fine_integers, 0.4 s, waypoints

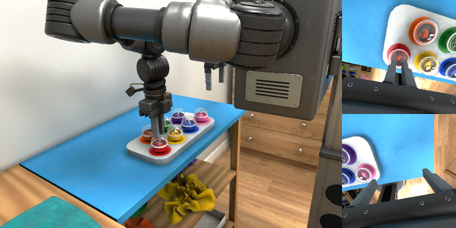R 387 -253 142, 0 0 -100, 0 -100 0, 110. L 391 152 90, 0 0 -100, 0 -100 0, 14. Base. Camera -100 757 475, 54 -75 -39, -82 -56 -6
38740,-25287,14187,31399,-43,-59,10968,39125,15188,9032,31408,-36,-32,1428,0,0,0

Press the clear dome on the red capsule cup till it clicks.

38768,-25267,14181,31399,-44,-58,10968,39110,15237,7639,31407,-42,-28,1428,0,0,-3
